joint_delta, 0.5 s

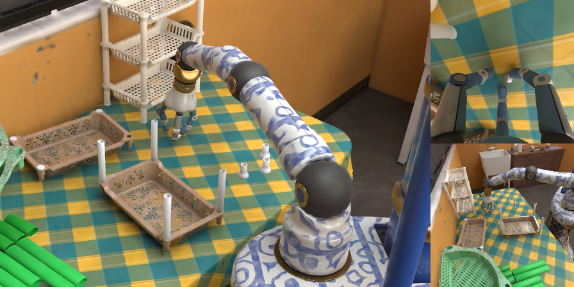R joints 72 73 3 38 3 62 143, 300 -634 22, 13 -8 -99, -80 58 -16, 35, tips 0 -26 147, 22 13 147, -22 13 147. Torso joints 464. Camera 444 1074 1119, -13 -82 -55, -99 11 6

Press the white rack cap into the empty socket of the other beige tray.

R500504500501501495499493t500500500i492494499m507496500
